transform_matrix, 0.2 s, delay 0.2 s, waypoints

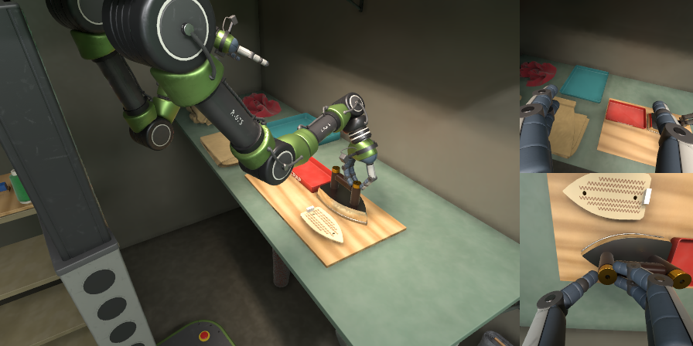R 629 -204 1041, 0 1 -100, 1 100 1, 20, tips 0 -19 146, 12 17 147, -12 17 147. L 550 223 1359, 82 0 -58, 0 -100 1, 126, tips 0 75 145, 12 -74 147, -12 -74 147. Base. Camera -109 -708 1646, 49 68 -55, 79 -61 -4
right matrix: -1.000 0.006 0.005 0.629 0.006 1.000 0.006 -0.204 -0.005 0.006 -1.000 1.041; gripper: 0.020; thumb: 0.000 -0.019 0.146; index: 0.012 0.017 0.147; middle: -0.012 0.017 0.147
left matrix: 0.576 0.002 0.817 0.550 0.007 -1.000 -0.002 0.223 0.817 0.007 -0.576 1.359; gripper: 0.126; thumb: 0.000 0.075 0.145; index: 0.012 -0.074 0.147; middle: -0.012 -0.074 0.147
base: 0.000 0.000 0.000

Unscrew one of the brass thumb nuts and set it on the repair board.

right matrix: -0.985 -0.170 0.002 0.629 -0.170 0.985 -0.003 -0.205 -0.001 -0.003 -1.000 1.043; gripper: 0.001; thumb: 0.000 -0.006 0.141; index: 0.012 0.007 0.143; middle: -0.012 0.007 0.144
left matrix: 0.576 -0.004 0.818 0.550 -0.002 -1.000 -0.004 0.223 0.818 0.001 -0.576 1.359
